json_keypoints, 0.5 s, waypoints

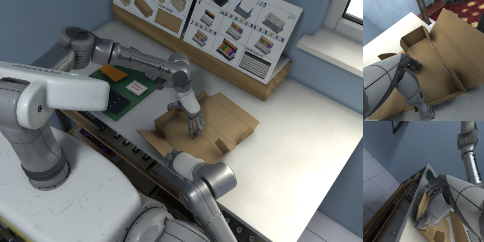R 401 -50 888, 31 14 -94, 7 98 17, 81, tips 11 2 134, 24 98 136, 6 99 135, -11 100 131. L 623 105 814, -7 28 -96, 17 95 27, 104, tips 8 18 128, 25 -119 132, 7 -121 131, -11 -121 127. Base. Camera -95 -352 1854, 54 34 -77, 55 -84 1
{"right": {"points": [363.7, -66.7, 1001.1, 397.3, -99.1, 879.6, 404.8, -0.2, 897.0], "thumb": [10.6, 1.6, 134.0], "index": [24.5, 98.3, 135.5], "middle": [6.5, 98.8, 135.3], "ring": [-11.0, 99.7, 131.1]}, "left": {"points": [631.1, 71.5, 929.0, 632.9, 163.9, 830.7, 612.2, 46.5, 797.7], "thumb": [7.9, 18.0, 128.3], "index": [24.5, -118.6, 132.4], "middle": [7.0, -120.7, 130.9], "ring": [-11.4, -121.1, 126.6]}, "base": [0.0, 0.0, 0.000]}

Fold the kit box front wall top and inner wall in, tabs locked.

{"right": {"points": [336.8, -60.4, 993.1, 378.1, -85.8, 876.0, 383.6, -5.4, 888.9], "thumb": [11.1, 10.7, 133.9], "index": [24.4, 92.8, 135.6], "middle": [6.5, 95.6, 135.3], "ring": [-11.1, 99.5, 131.1]}, "left": {"points": [631.9, 70.8, 918.5, 632.8, 167.5, 824.2, 612.6, 51.5, 786.3], "thumb": [7.8, 17.7, 128.4], "index": [24.6, -122.9, 129.3], "middle": [4.9, -118.6, 133.6]}}
